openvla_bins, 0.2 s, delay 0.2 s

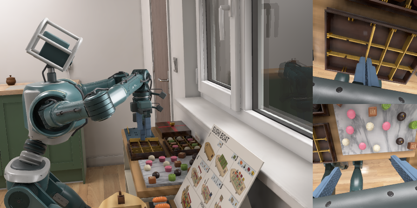R -49 102 1598, 6 98 17, 30 14 -94, 110. L -63 156 1879, 0 99 17, 14 16 -98, 2. Base. Camera 544, -5 -98 -18

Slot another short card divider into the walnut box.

128 128 128 128 128 128 255 129 130 129 128 128 128 0 128 128 128
